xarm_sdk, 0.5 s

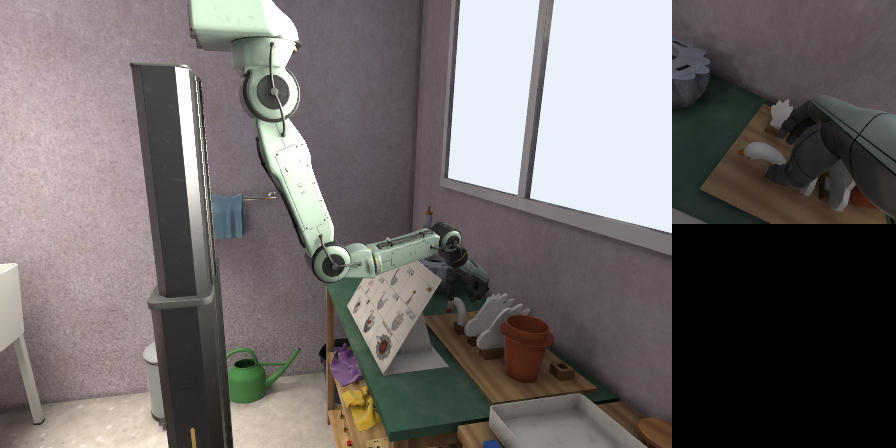R 665 126 134, -3 27 -96, 100 -3 -4, 49, tips 20 22 149, 30 90 150, 8 90 150, -13 48 80. Base. Camera 35 -866 637, 21 95 -24, 98 -22 0
arm.set_servo_cartesian([664.9, 126.2, 134.2, -177.7, -15.5, 87.7])
arm.set_gripper_position(363)
arm.move_thumb(19.7, 21.6, 148.7)
arm.move_index(30.3, 90.0, 150.0)
arm.move_middle(7.9, 89.9, 150.1)
arm.move_ring(-13.4, 48.3, 80.0)
base.move(0.0, 0.0, 0.0)

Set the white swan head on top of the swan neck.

arm.set_servo_cartesian([666.4, 133.4, 107.9, -178.3, -15.2, 87.4])
arm.set_gripper_position(229)
arm.move_thumb(19.8, 29.9, 148.8)
arm.move_index(30.3, 80.0, 150.0)
arm.move_middle(7.8, 78.2, 150.1)
arm.move_ring(-13.4, 47.6, 80.0)
